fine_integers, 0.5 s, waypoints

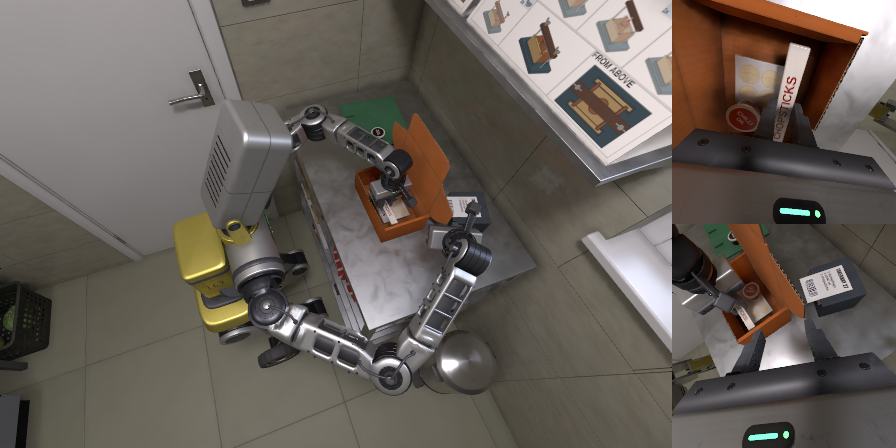R 531 -184 208, 32 63 -71, 89 -45 0, 56. L 477 -1 79, 1 4 -100, -100 5 0, 21. Base. Camera 129 -431 933, 18 43 -88, 93 -38 0
53111,-18365,20772,-21992,-13524,-9087,5565,47709,-121,7858,-21502,22494,365,2060,0,0,0

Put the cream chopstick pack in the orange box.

53114,-18361,20774,-21992,-13525,-9087,5565,47735,-109,4745,-21490,22508,325,46,3,1,-3
